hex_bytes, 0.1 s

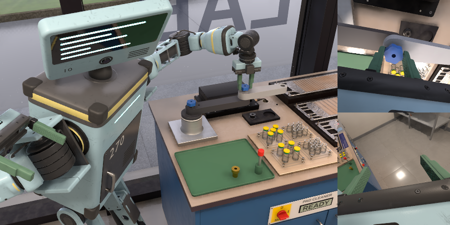R -275 411 522, 88 42 -22, -23 -4 -97, 110. L 297 670 1275, 0 100 0, 98 0 18, 38. Base. Camera 860, -3 52 85, 100 5 0

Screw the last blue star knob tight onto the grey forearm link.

8008008008008008000008008018008177FAAC4BCD800800800
